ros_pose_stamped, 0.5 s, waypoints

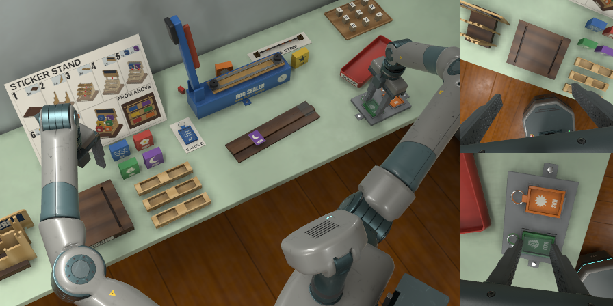R 267 -807 39, 12 3 -99, -88 46 -9, 50. L 707 33 316, 0 0 -100, 0 -100 0, 128. Base. Camera -67 513 1692, 31 -46 -83, -83 -55 -1
right_pose: {position: {x: 0.2666, y: -0.8067, z: 0.0385}, orientation: {x: -0.517, y: 0.854, z: -0.017, w: 0.059}}
right_gripper: {position: 0.0505}
left_pose: {position: {x: 0.7070, y: 0.0326, z: 0.3165}, orientation: {x: -1.000, y: -0.001, z: 0.001, w: 0.001}}
left_gripper: {position: 0.1280}
base: {forward: 0.0000, left: 0.0000, turn_left: 0.000}

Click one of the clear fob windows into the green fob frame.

right_pose: {position: {x: 0.2665, y: -0.8069, z: 0.0333}, orientation: {x: -0.517, y: 0.856, z: -0.007, w: 0.004}}
right_gripper: {position: 0.0481}
left_pose: {position: {x: 0.7071, y: 0.0326, z: 0.3162}, orientation: {x: -1.000, y: -0.001, z: 0.001, w: 0.001}}
